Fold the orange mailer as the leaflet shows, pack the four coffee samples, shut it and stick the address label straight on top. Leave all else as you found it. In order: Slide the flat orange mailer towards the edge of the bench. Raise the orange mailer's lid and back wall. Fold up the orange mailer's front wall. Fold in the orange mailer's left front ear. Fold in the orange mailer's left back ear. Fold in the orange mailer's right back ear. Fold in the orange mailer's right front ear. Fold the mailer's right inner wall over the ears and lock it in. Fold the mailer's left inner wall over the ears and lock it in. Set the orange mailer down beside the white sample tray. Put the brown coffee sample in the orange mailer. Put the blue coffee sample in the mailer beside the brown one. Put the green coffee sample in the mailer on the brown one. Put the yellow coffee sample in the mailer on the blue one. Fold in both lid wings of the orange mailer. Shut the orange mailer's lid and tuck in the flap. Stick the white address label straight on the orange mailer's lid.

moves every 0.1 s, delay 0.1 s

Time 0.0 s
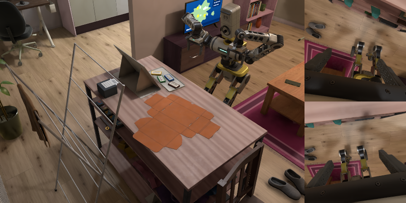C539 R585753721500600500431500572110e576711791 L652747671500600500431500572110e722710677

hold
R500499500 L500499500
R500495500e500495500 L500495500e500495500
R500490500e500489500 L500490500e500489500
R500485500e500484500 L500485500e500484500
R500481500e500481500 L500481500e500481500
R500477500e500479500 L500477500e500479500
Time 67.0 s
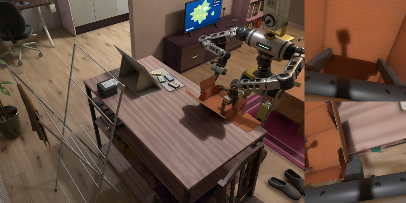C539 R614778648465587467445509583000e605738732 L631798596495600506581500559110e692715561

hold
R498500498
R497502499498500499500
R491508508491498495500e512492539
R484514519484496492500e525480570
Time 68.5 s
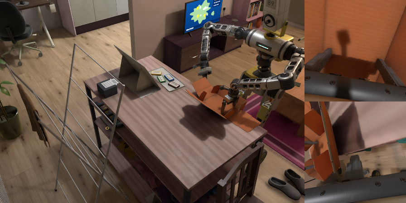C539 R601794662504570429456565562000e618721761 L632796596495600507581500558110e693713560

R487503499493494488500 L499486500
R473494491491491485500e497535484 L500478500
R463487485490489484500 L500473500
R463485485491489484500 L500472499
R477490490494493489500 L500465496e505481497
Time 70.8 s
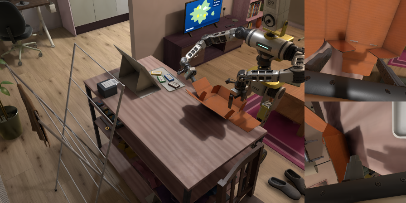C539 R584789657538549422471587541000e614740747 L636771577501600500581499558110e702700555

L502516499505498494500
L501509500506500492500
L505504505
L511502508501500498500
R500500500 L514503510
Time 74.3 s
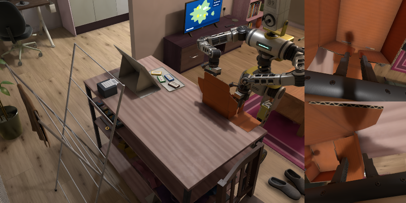C539 R604766626492599487439506579035e597727703 L642782581493600495579508560028e706703552

R502520497505500503500
R500521499501500501511e501505500
R498523501
R497521501501500499505
R498520500
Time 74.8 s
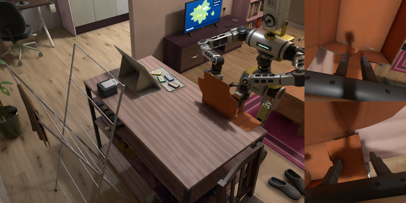C539 R604775625488599491440500580072e598729700 L642782582493600495579508560028e706703552

R500520498500500500495
R500520498
R499522499501500500488
R499522500
R498522501500500500488
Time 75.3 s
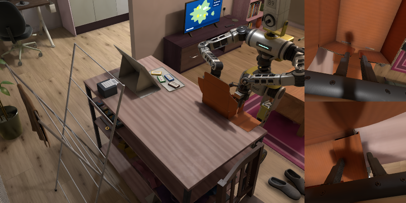C539 R605785625489599491440500580055e599734701 L642782582494600495579508560027e706703552

R498520501499500501500
R497517502498500504493
R497514502494500509500
R496511502491500514493
R494508501490500517500
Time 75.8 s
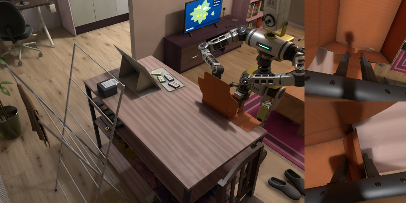C539 R604793625479596483439501580032e601738704 L642782582494600495579508560027e706703552

R493506499492500518490e502505507
R493504500496500512477
R496503501
R498503500502500503500
R497502502
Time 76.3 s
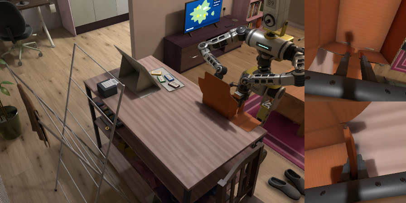C539 R602794626462588472439499579010e601739709 L642782582494600495580508560027e706703552

R497502502503501503500
hold
hold
R498507501504501504497
R498512501506501505500
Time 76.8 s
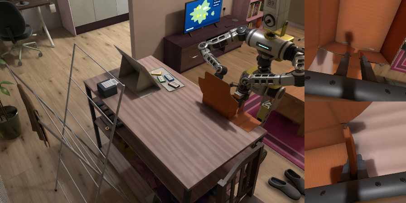C539 R602794626462588473439498579010e601739709 L642782582494600496579507560027e706703552

R499517501505501504505
R499521502
R499521502506501502500
hold
hold
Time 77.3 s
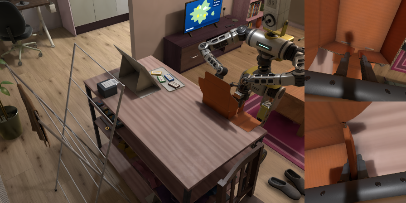C539 R601795626460588473439497579010e602740709 L643782582494600495579508560027e706703552

hold
hold
hold
hold
R498519502508501505509
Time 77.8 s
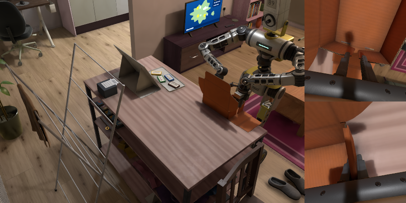C539 R601795626460588473439496579010e602740709 L643782582494600495579508560027e706704552

R498520503511501507500
R498520503510502506509
R498521502507503505509
R498521502505503504509
R498519501504503503510
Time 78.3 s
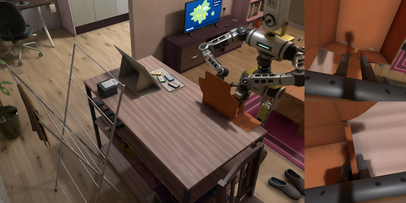C539 R601796626457588478438489578015e602740706 L643782582494600495579508560027e706704552

R499513501503503503505
R499504499499502501500
R500500497493502498500
R500496496490502496500e499498515
R499497498492501497500e499496511
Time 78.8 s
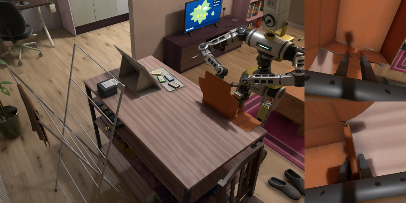C539 R602795626463589474439498579020e602740709 L642782582494600496579507560027e706704552

hold
hold
hold
R498500500503500503492
R498500501506500504500
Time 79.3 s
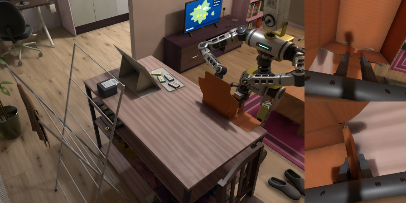C539 R602794626461588473440498580020e601739710 L642782582494600496579507560027e706703552

R498500500506500502500
R499500500504500499495
R499500499501500500500
R498503501501501502500
R498503501501501503497
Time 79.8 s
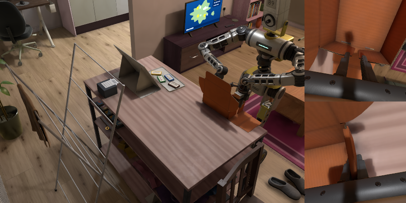C539 R602793626461589475439496579009e601739708 L642782581494600495580507560027e706703552

R498503501501501503497
R498503500502501503497
R498503500503501503497
R498503500503500503497
R498503500503500503497
hold
R498504500
R498509501
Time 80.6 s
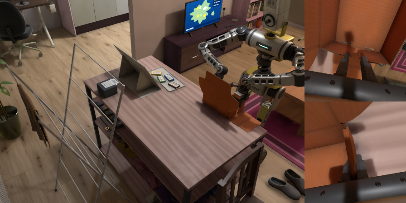C539 R602794626461589474439497579009e601739709 L642782581494600495580507560027e706703552

R498514501504501504500
R498517501505501505504
R498520501
R498521501
hold
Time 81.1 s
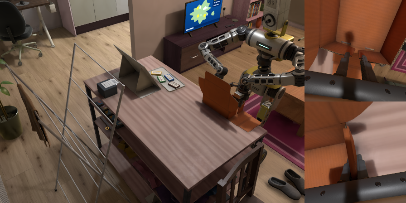C539 R601795626460587473439497579010e602740709 L642782582494600495579508560027e706703553

hold
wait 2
R498520502509501505509
R498520503512501507500
R498520502511502506509
R498520502507503504509
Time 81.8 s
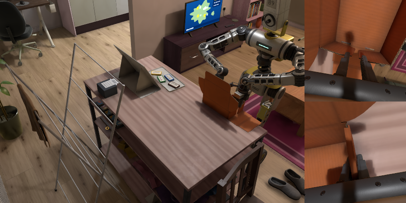C539 R601795626458588476438492578013e602740707 L642782582494600495579508560027e706704552

R498520501505502504509
R498520501504502504509
R498519501504502503509
hold
R498518500503502504509
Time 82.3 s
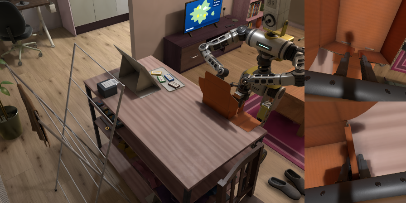C539 R601796627457588480439488578016e602740706 L642782582494600495579508560027e706704552

hold
hold
hold
hold
hold
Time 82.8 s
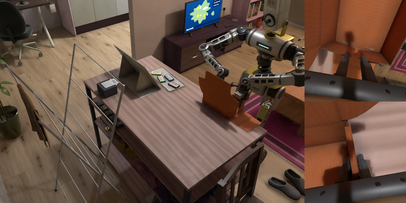C539 R601796627457588480438488578017e602740705 L642782582494600495579508560027e706704552

R498519500
R498521500
R498522500
R498523500502502503509
hold
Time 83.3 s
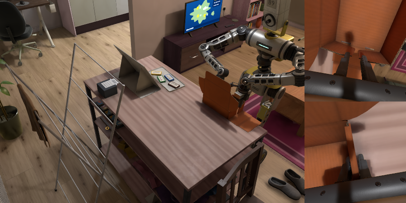C539 R601796627457588480438488578017e602741705 L642782582494600495579508560027e706704552

R498522500
hold
hold
hold
hold
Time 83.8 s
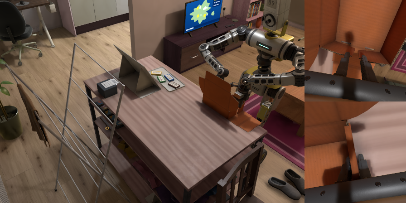C539 R601796627458588480438488578017e602741705 L642782582494600495579508560027e706704552

R498522500501502504510
R498523500501502504505
R499524499
hold
hold
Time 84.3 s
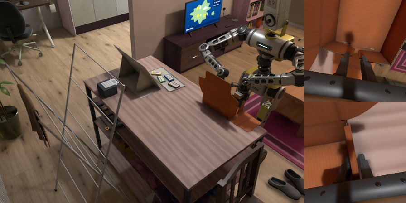C539 R601797627457588481439487578022e602741705 L643782581494600495579508560027e706704552

R498524499 L501511500501500499497
hold
hold
L501511500
hold
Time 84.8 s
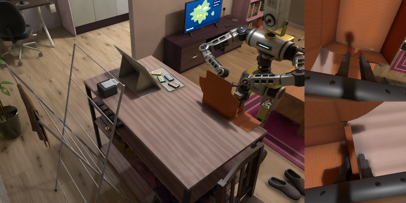C539 R601797627457588481439487578022e602741705 L643782582493600495579508560023e706704552

hold
R499516499499502502500
R499507498497502501500
R499502497492501498500e499499511
R500498496489501496500
R499498497492501497500
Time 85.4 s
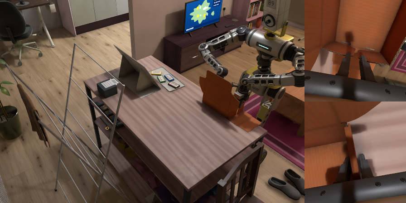C539 R602796626462589476439495579022e602740707 L642782581494600496579508560022e706704552

hold
hold
hold
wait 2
L501510500
R499502499
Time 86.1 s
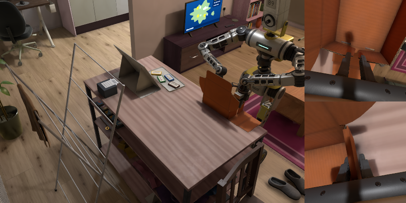C539 R602795626463588472439500580022e602740710 L642782581494600495579508560022e706704552

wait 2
R500502500
hold
R499502500500500500487 L502503499
L504491496
L510485489501500499497
R500502500500500500497 L518489478e523491492
L517506479
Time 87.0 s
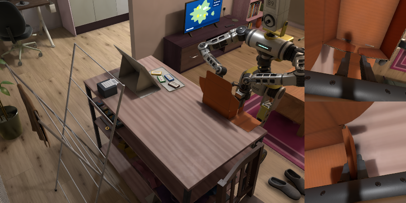C539 R601795626463588471440500580009e602740710 L646778578495600496579506560020e712701550

L507525491
L499533503500500499500
L495529507
L491520511
L485510518
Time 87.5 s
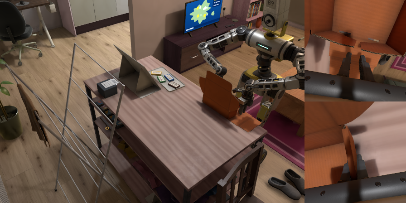C539 R601795626463588471440500580009e602740710 L648790576496600497579505561020e709708551

L483504522500500500520
L484502521
L486503519501500500540e481502510
L487503517e484501509
L489503514500500500540e485502509
